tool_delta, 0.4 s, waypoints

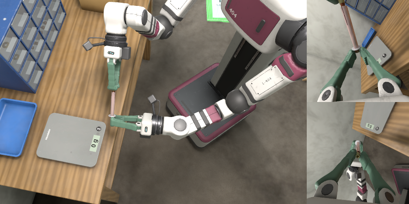R -101 753 360, -7 64 -76, 16 76 63, 10. L -100 830 268, -99 0 10, 7 77 64, 11. Camera 1722, 3 93 37, 100 -3 0

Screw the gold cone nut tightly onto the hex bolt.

R500500500500500609498 L500500500500500500489
